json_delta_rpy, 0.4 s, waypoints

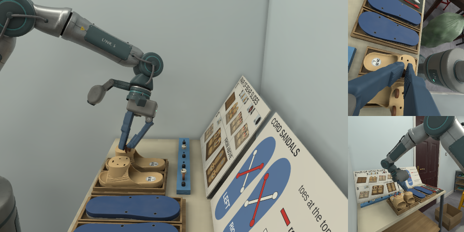R 459 -236 123, -47 -24 -85, -72 65 22, 6. Base. Camera 111 -1013 517, 52 78 -34, 83 -56 0

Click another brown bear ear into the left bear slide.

{"arm": {"position": {"x": -1.1, "y": -0.9, "z": -19.0}, "rotation": {"roll": -0.1, "pitch": 0.1, "yaw": 0.0}}, "base": {"forward": -0.2, "left": 0.0, "turn_left": 0.0}}
